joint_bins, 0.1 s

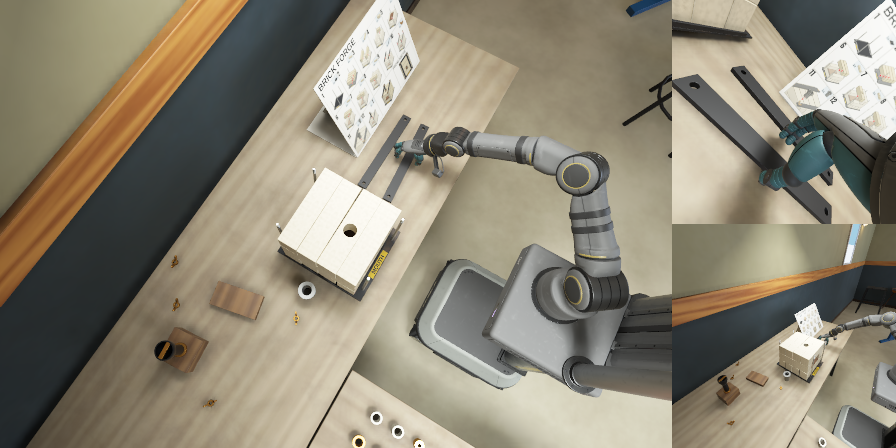R joints 53 62 42 81 -39 17 -10, 595 -185 32, 0 0 -100, 100 7 0, 52, tips 13 8 105, 18 72 106, 4 72 105. Torso joints 581. Base. Camera 509 405 1243, 14 -23 -96, -86 -51 0

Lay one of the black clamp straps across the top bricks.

128 128 128 128 128 128 128 163 128 128 128 128 128 128 128 128 128 128 128 128 128
